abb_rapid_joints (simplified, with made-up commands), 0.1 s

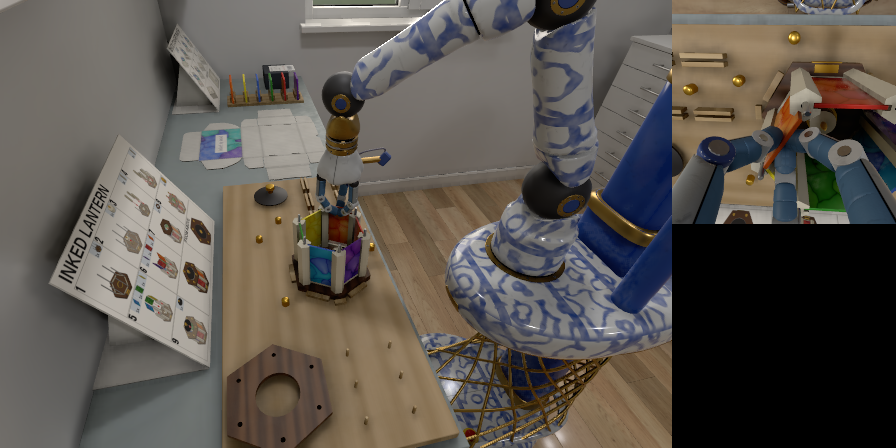R joints 6 15 -14 113 1 52 -82, 439 -138 151, -1 -5 -100, 47 88 -5, 0, tips 0 -9 147, 5 5 146, -6 5 145. Torso joints 494. Base. Camera 584 487 639, -17 -75 -64, -98 19 3
MoveAbsJ [6.3,15.4,-13.6,112.6,0.5,52.0,-81.9], v10, fine, tool0;
g_MoveTo 0.1;
Set_thumb [0.0,-9.4,146.6];
Set_index [5.2,4.9,145.9];
Set_middle [-5.9,4.8,145.3];
Set_torso [494.4];
Set_base [0.0,0.0,0.0];

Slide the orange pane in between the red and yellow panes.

MoveAbsJ [6.3,16.1,-13.5,113.6,0.7,50.2,-81.9], v80, fine, tool0;
g_MoveTo 6.9;
Set_thumb [0.0,7.7,136.6];
Set_index [-12.4,-6.9,132.4];
Set_middle [10.8,-7.1,132.5];
Set_base [0.1,-0.2,0.0];
